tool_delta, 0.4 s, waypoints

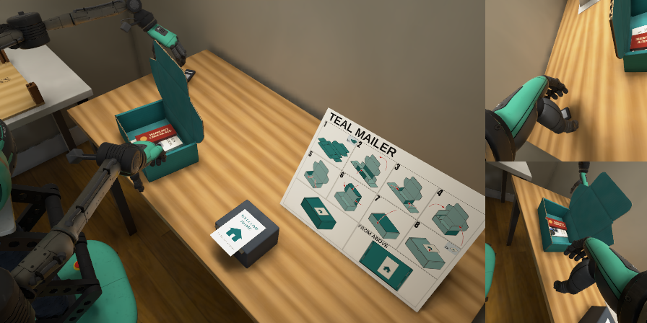R -243 698 615, 0 100 9, 6 -9 99, 62, tips 15 8 125, 21 86 126, 4 86 125, -12 86 122, -28 88 109. L -265 740 1187, 1 100 0, -96 1 28, 65, tips 15 -7 124, 21 -87 125, 4 -87 125, -13 -87 122, -28 -89 109. Base. Camera 848, 0 73 69, 100 0 0

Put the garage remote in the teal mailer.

R500500500500500500501t500499500i500500500m500500500r500500500 L421478549502469504499t500501500i500500500m500500500r500500500l501501500 B500500500
